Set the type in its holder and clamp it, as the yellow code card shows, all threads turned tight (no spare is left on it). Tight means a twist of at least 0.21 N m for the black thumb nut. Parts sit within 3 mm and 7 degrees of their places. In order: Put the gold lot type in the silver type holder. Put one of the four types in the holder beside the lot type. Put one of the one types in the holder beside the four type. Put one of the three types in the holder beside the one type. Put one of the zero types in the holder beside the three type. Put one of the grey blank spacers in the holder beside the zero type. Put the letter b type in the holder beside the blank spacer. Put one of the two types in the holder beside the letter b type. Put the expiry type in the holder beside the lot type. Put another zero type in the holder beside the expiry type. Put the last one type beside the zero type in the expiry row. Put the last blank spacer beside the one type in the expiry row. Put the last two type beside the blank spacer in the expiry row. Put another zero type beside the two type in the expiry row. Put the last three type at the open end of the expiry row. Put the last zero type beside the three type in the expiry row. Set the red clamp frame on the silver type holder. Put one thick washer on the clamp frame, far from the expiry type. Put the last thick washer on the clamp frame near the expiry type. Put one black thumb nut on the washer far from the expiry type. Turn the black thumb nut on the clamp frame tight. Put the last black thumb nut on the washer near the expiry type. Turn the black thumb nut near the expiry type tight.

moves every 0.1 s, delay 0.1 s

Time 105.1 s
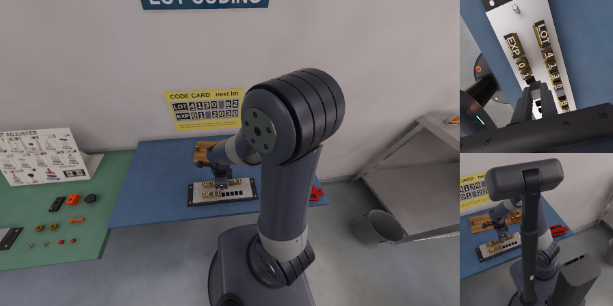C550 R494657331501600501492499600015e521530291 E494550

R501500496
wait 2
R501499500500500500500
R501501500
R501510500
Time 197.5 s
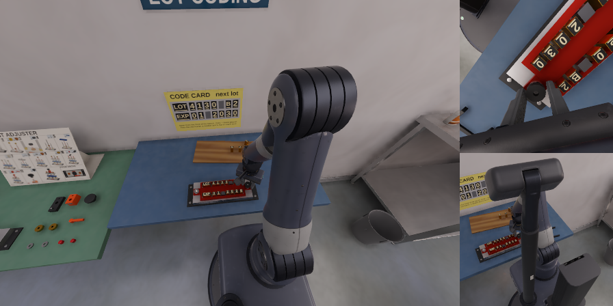C550 R524666339500600500407500537035e531532301 E494550

hold
hold
R500499499500500500465
hold
hold
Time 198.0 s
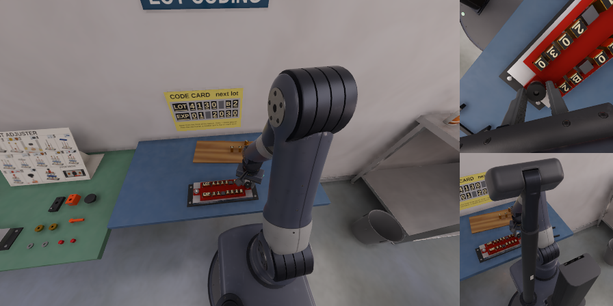C550 R524666339500600500407500536029e531532301 E494550

hold
R501500500500513500500
R501500500500535500500
R501500499500551500500
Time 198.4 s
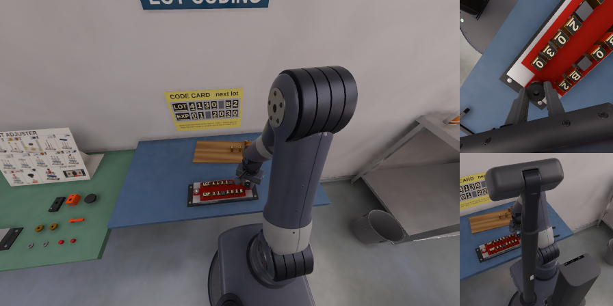C550 R524666339500600500413500550027e531532301 E494550

R501500499500556500500
R501500499500556500500
R501500499500556500500
R500500499500556500500
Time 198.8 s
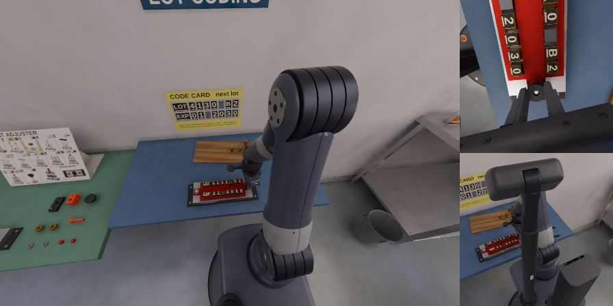C550 R524666338500600501478499598027e532532301 E494550

R500500499500557500500
R500500499500557500500
R500500499500557500500
R500500499500557500500
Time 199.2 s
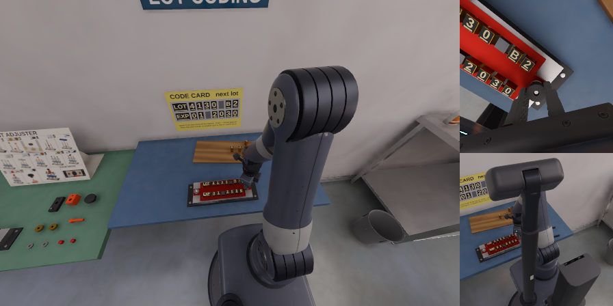C550 R524666338500600501559499581027e531532301 E494550

R500500499500556500500
R500500499500557500500
R500500499500557500500
R500500500500557501500
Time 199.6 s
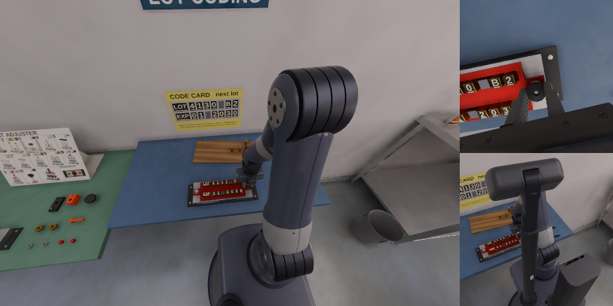C550 R524666338500600501598500521027e531532301 E494550

R500500500500557501500
R500500500500557500500
R500500500500556500500
R500500500500557500500
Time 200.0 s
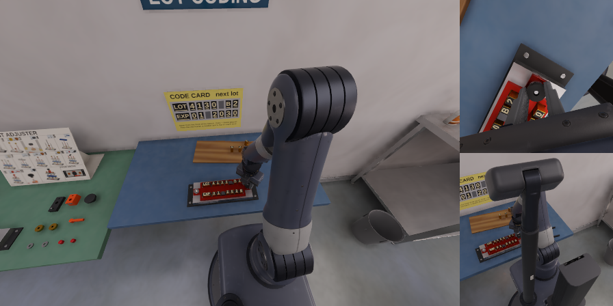C550 R524666338501600501573500432027e531532301 E494550

R500500500500557500500
R500500500500556500500
R500500500500557500500
R501500500500557500500
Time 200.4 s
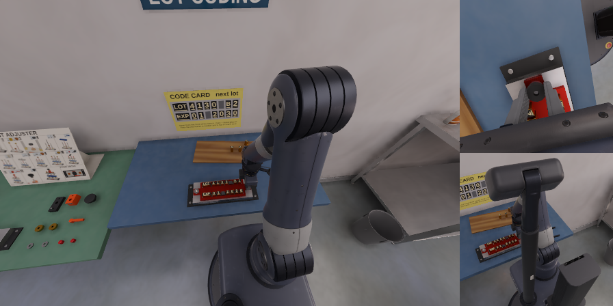C550 R524666338501600501497501400027e531532301 E494550

R501500500500556500500
R501500500500556500500
R501500500500557500500
R501500500500545500500
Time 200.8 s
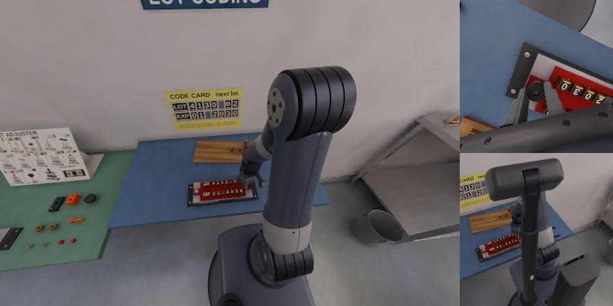C550 R524666339500600500423501436027e531532301 E494550

R500500500500522500500
hold
hold
R500500500500500500510
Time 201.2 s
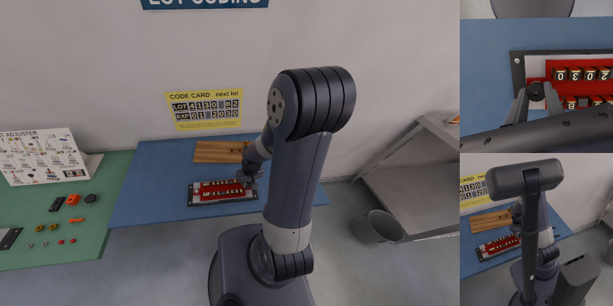C550 R524666339500600500408501462027e531532301 E494550

R500500500500500501508
hold
hold
R501499499500496500500
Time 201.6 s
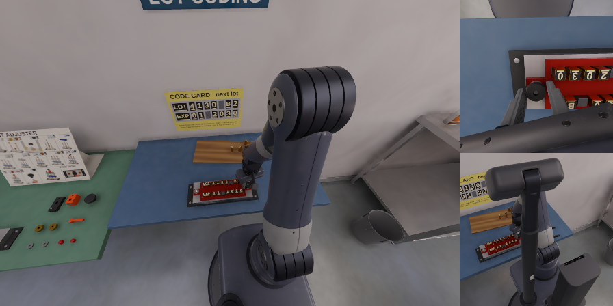C550 R524666339500600500408500462035e531532301 E494550

R501500499500476500500
R501500499500455500500
R501500500501445500500
R500499500501444500500
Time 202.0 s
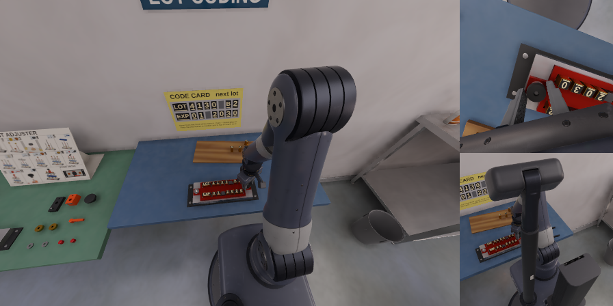C550 R524666338500600500434500425035e531532301 E494550

R500499499500444500500
R500500499500443500500
R501500500500443500500
R501500500500444500500
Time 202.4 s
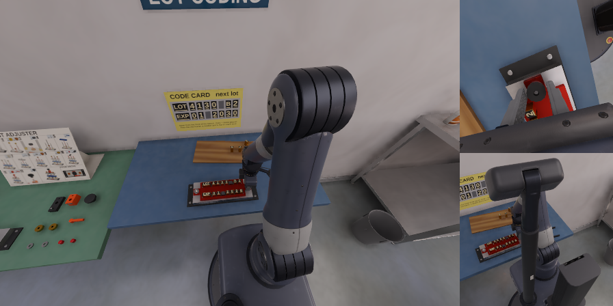C550 R524666338500600501512501401035e531532301 E494550

R500500499500443500500
R500500499500444500500
R501499500500443500500
R501499500500444500500
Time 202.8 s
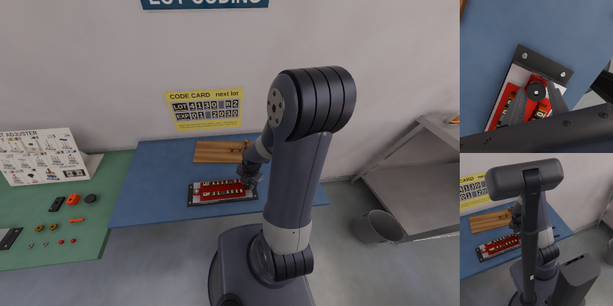C550 R524666338500600501582500443035e531532301 E494550

R501500499500443500500
R501500499500443500500
R501500500500443500500
R500500500500444500500
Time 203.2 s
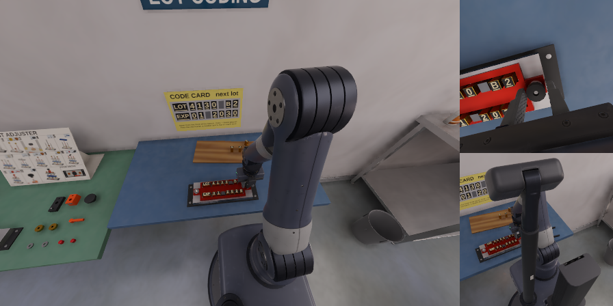C550 R524666338500600501597500525035e531532301 E494550

R500500500500444500500
R501499500500443500500
R501499500500443500500
R501500500500444500500
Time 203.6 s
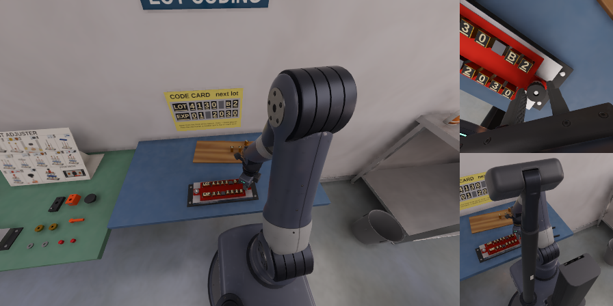C550 R524666338500600501545499589035e531532301 E494550

R500500500500444500500
R500500500500443500500
R500499499500443501500
R501499499500444501500
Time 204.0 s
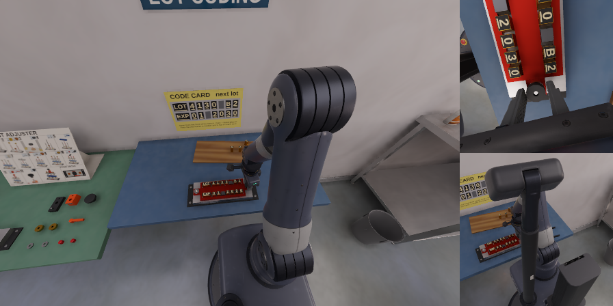C550 R524666339500600500463500593035e531532301 E494550

R501500500501444500500
R500500500501447500500
R500500500500466500500
R501499500500487500500
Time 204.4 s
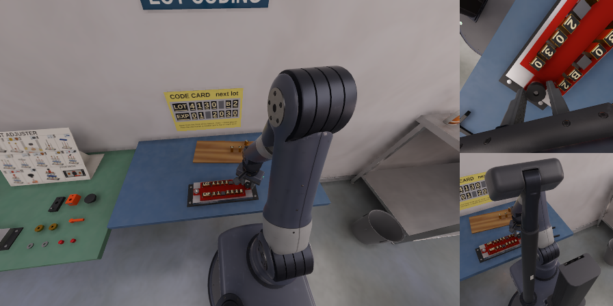C550 R524666339500600501409499541035e531532301 E494550

hold
hold
R500500499500501500465
hold
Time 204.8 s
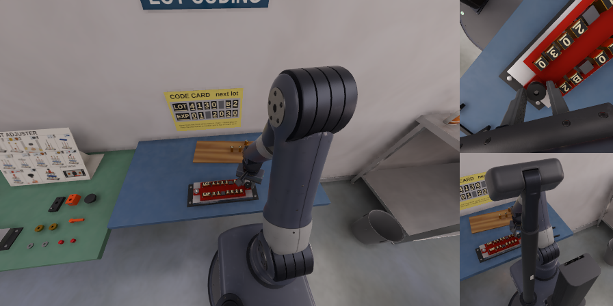C550 R524666339500600501407500536035e531532301 E494550

hold
hold
R501500500500504500500
R501500500500523500500
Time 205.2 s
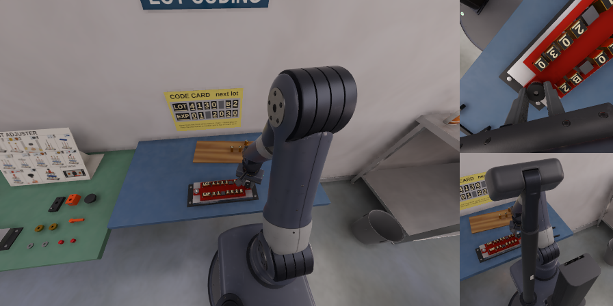C550 R524666338500600501407500537028e531532301 E494550

R501500500500544500500
R501500499500554500500
R501500499500557500500
R501500499500556500500
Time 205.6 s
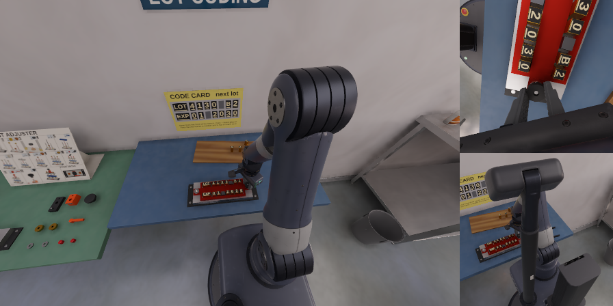C550 R524666338500600501440499580027e531532301 E494550

R501500499500557500500
R501500499500557500500
R500500499500557500500
R500500499500556500500
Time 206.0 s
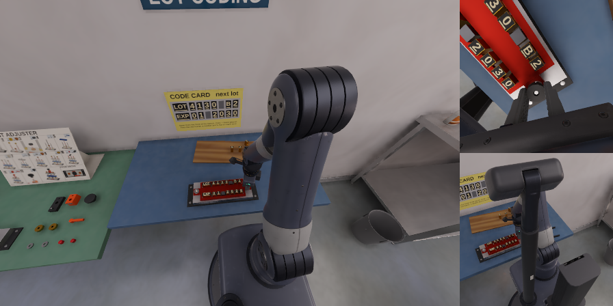C550 R524666338500600501521499598027e531532301 E494550

R500500499500556501500
R500500499500557501500
R500500499500557500500
R500500499500557500500
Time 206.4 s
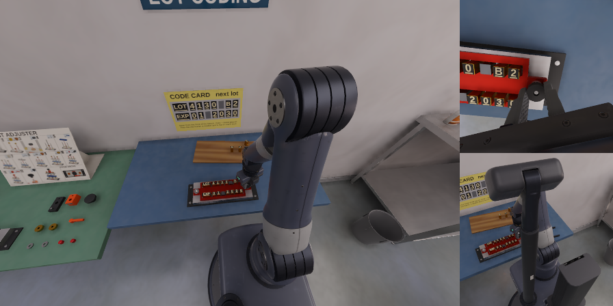C550 R524666338500600501591499540027e531532301 E494550

R500500499500557501500
R500500499500557501500
R500500499500557501500
R500500499500558501500
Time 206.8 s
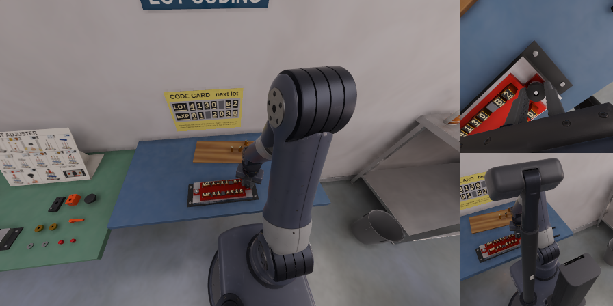C550 R524666338501600501591500458027e531532301 E494550

R500500500500557501500
R500500500500557501500
R500500500500557501500
R500500500500557501500
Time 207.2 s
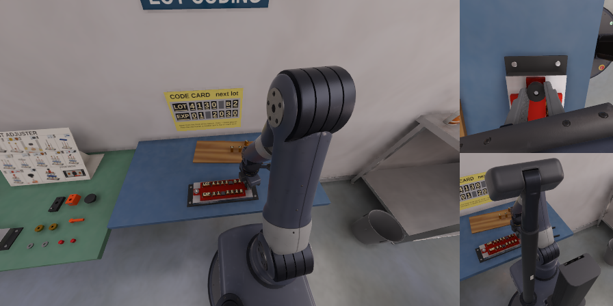C550 R524666338501600501528500404027e531532301 E494550

R500500500500557501500
R500500500500557500500
R500500500500557500500
R501500500500557500500
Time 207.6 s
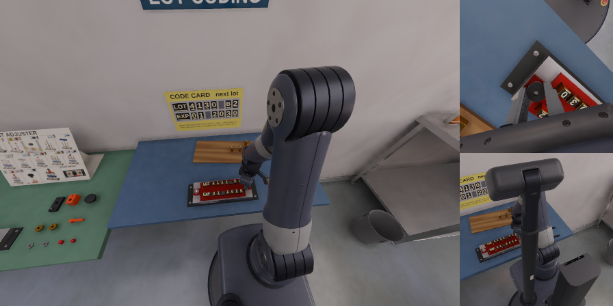C550 R524666338500600500446500416027e531533301 E494550

R501500500500552500500
R501500500500533500500
R500500500500512500500
hold
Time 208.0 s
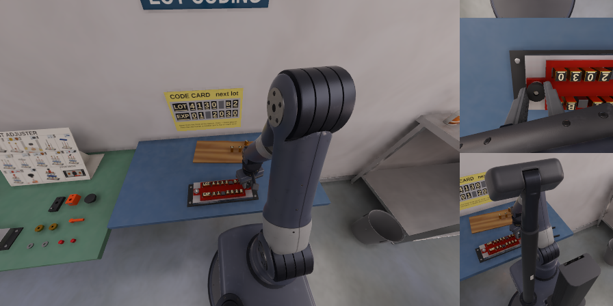C550 R524666339500600500408500462027e531533302 E494550

hold
R500500500500500500510
R500500500500500500508
hold
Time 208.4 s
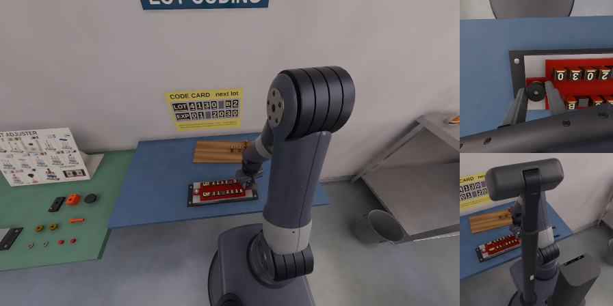C550 R524666339500600500407500462036e531533302 E494550

hold
R501499499500496500500
R501499499500475500500
R501500500500453500500
R500500500500444500500
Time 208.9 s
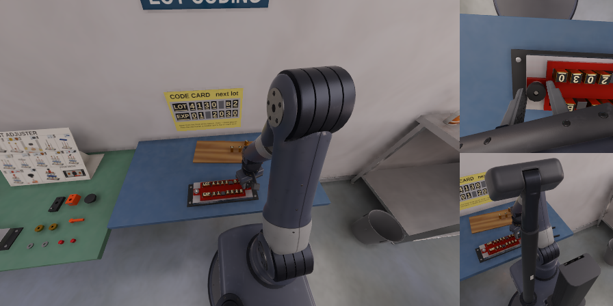C550 R524666339500600500410501456035e531532301 E494550

R500500499500442501500
R501500499500441501500
R501500500500442500500
R500499500501442500500
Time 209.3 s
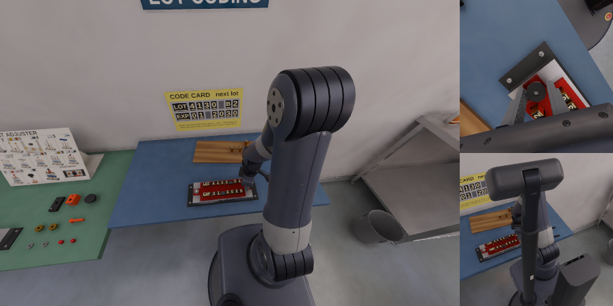C550 R524667338500600500473500404035e531533301 E494550

R500499499500441500500
R501500499500441500500
R501500500500441500500
R501500499500442500500
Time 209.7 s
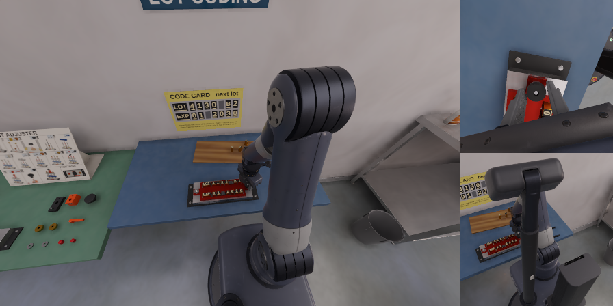C550 R524666338500600501565500424035e531532301 E494550

R501500499500441500500
R501500500500441500500
R500499500500441500500
R500499499500441500500
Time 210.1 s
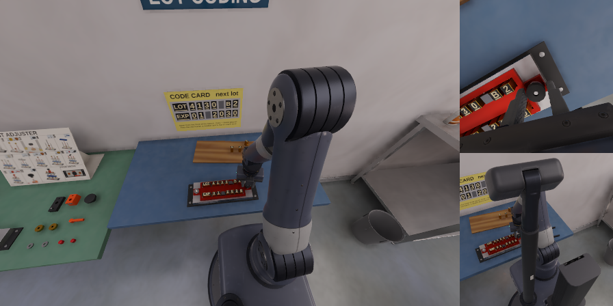C550 R524667338500600501600500501035e531532301 E494550

R501500499500442500500
R501500500500442500500
R501500500500446500500
R501500500500465500500
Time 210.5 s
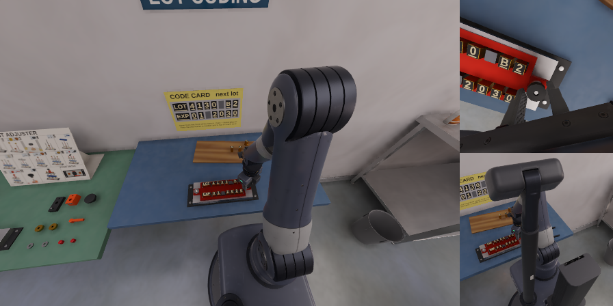C550 R524666338500600501563500578035e531532301 E494550

hold
R500499500
hold
R500500500500500500465
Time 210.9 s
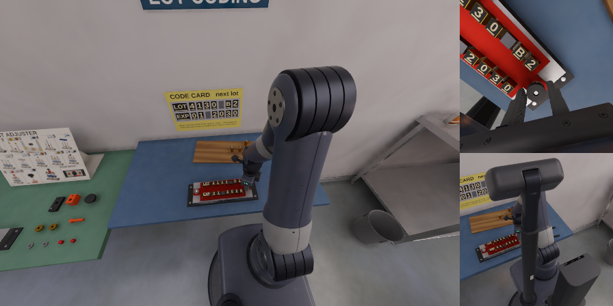C550 R524666338500600501537500593035e531532301 E494550

hold
hold
hold
R501499500501504500500
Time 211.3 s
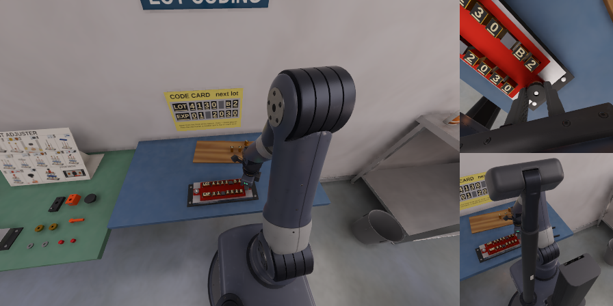C550 R524667338500600500536500593028e531533302 E494550

R501499499501522500500
R500499499500541500500
R500499499500551500500
R500499499500552500500
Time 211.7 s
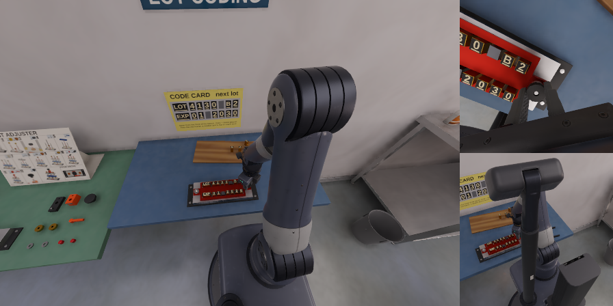C550 R524667338500600501571499570027e531532301 E494550

R500499499500552500500
R500499499500553500500
R500499499500553500500
R500499499500553500500
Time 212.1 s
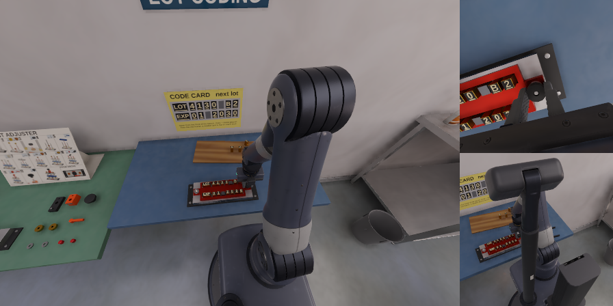C550 R524667338500600501600500499027e531532301 E494550

R500499500500553500500
R500499500500552500500
R500499500500553500500
R500499500500552500500
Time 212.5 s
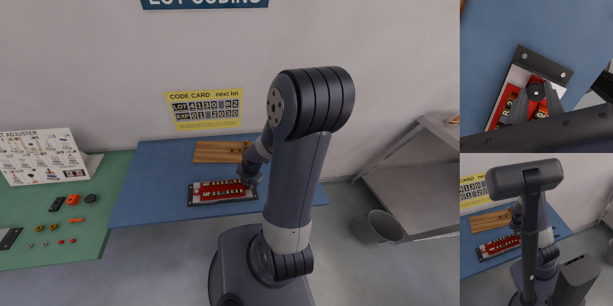C550 R524667338500600501569500428027e531533301 E494550

R500499500500552500500
R501499500500552500500
R501499500500548500500
R501499500500541500500
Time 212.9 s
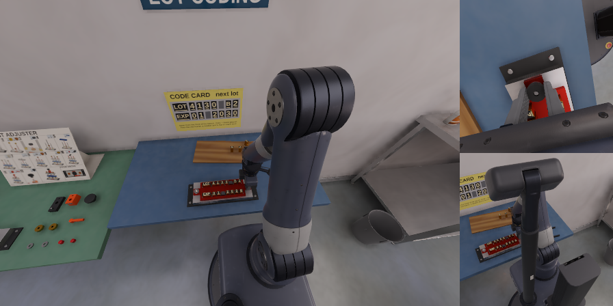C550 R524667338500600501500501400027e531533302 E494550

R500499500500534500500
R500499500500526500500
R500499500500515500500
hold
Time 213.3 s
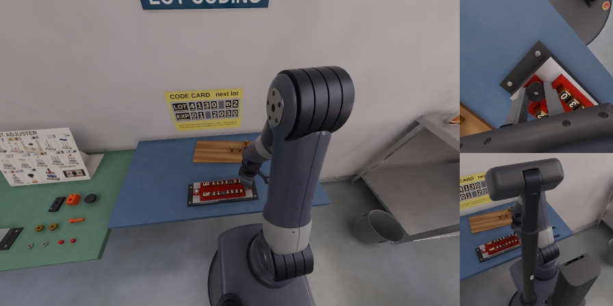C550 R524667338500600500458500409027e531533302 E494550

hold
R501499499500502500513
hold
hold
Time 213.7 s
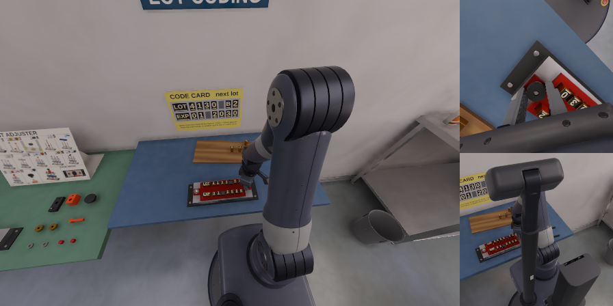C550 R524667338500600500456500410037e531533302 E494550

hold
R500500500
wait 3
R501492499
R502486500500499500500
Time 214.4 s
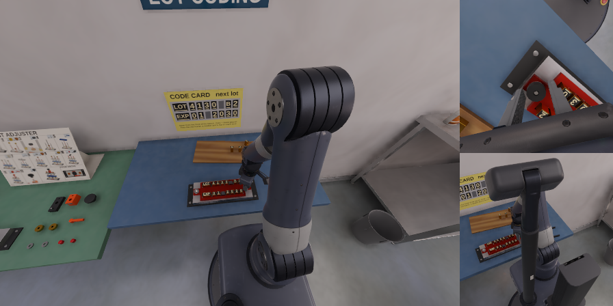C550 R524667338500600500455500411040e531533302 E494550

R508485504500493500500
R516488509500485500504
R529491517500472500500
R541493523500460500500
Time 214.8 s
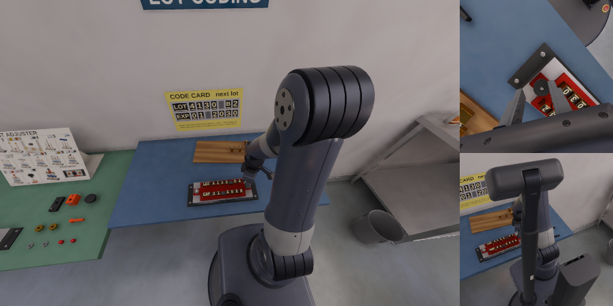C550 R527661340500600500465500406042e534531297 E494550

R547495527500454500500
R548496528500452500500
R548498528500452500500
R549500528501451500500
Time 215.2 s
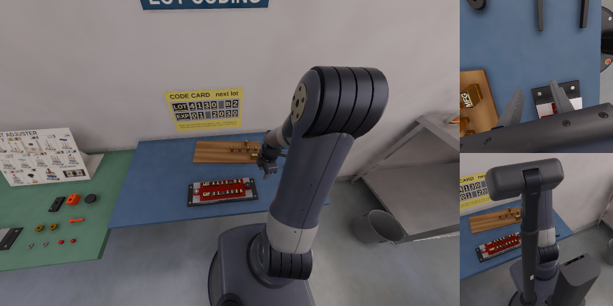C550 R546658352500600500528500404044e541532301 E494550

R548502527501452500500
R548504527501453500500
R546506526500454499500
R543507525500457499500
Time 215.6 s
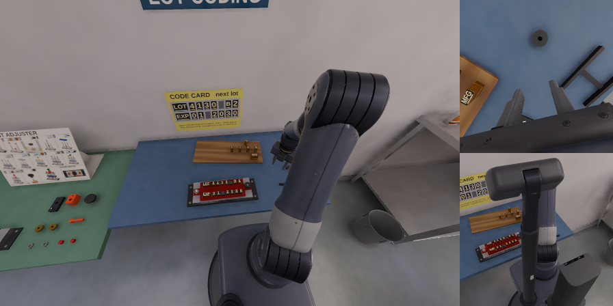C550 R567659364499600501584501446044e551538310 E494550

R530510517501469499500
R517513509501482500500
R507516503500492500500
R502516501500498499500
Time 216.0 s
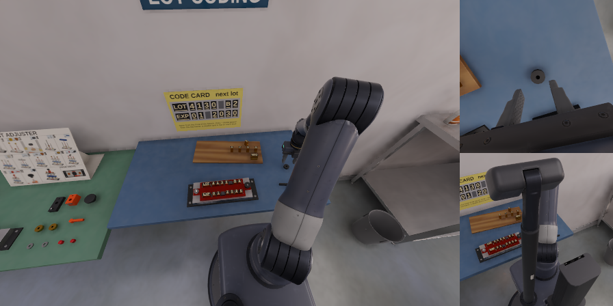C550 R580664372499600500600501491044e559544317 E494550

R499510499
R499503499
hold
hold
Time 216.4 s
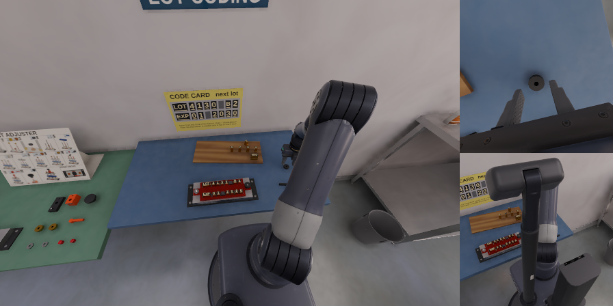C550 R581668372500600500600500493044e560547320 E494550

R500510499500495500500
R500519499500491500500
R500519500500493500500
R500513499
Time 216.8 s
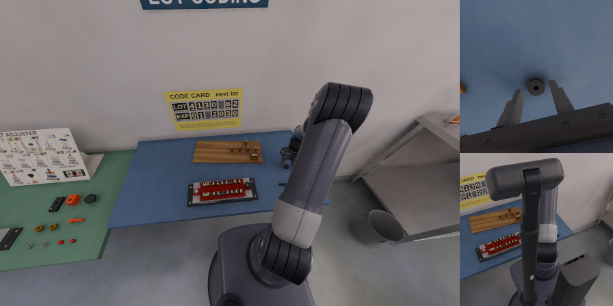C550 R581673372500600500600500501044e561549322 E494550

R500507499
hold
R500500500
R500500500501500500460
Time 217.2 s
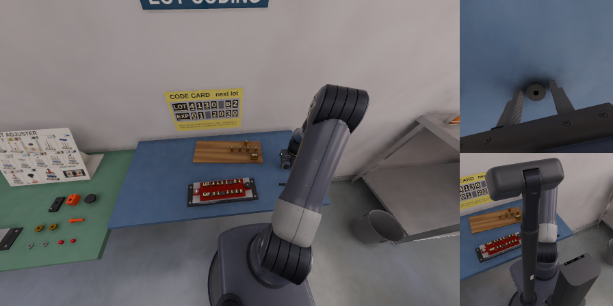C550 R581676372500600500600500502044e562551325 E494550

R500500499500500500460
R500499499500500500460
R500499500500500500465
hold
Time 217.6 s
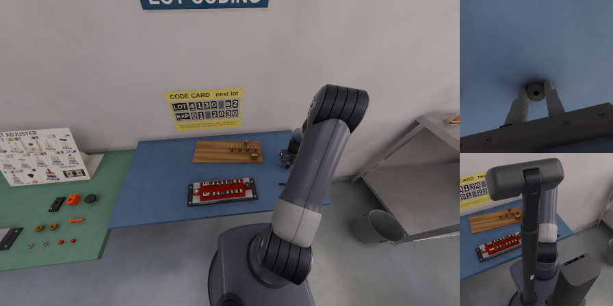C550 R581676372500600500600500502028e562551325 E494550

R500500499
hold
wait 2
R500490500
R500479500
